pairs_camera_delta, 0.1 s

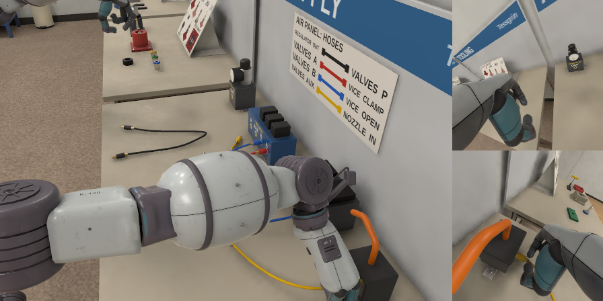R 208 275 741, 11 69 71, 27 67 -69, 5, tips 24 40 133, 27 76 135, 9 54 88. L -377 -421 1327, 1 83 56, -66 43 -62, 13, tips 24 -35 133, 26 -82 135, 8 -54 93. Base. Camera 678, -1 -83 -56

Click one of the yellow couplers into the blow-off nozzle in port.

R: position x=-2 y=-3 z=-4 rotation rx=+0.0 ry=+0.0 rz=-0.1 grip=+10 thumb thumb_x=+0 thumb_y=-6 thumb_z=+1 index index_x=-1 index_y=+7 index_z=+0 middle middle_x=+0 middle_y=+0 middle_z=+5 | L: position x=+0 y=+0 z=+0 grip=+1 thumb thumb_x=+0 thumb_y=+0 thumb_z=+0 index index_x=+0 index_y=+0 index_z=+0 middle middle_x=-1 middle_y=+0 middle_z=+0 | base forward=+0 left=+0 turn_left=+0.0
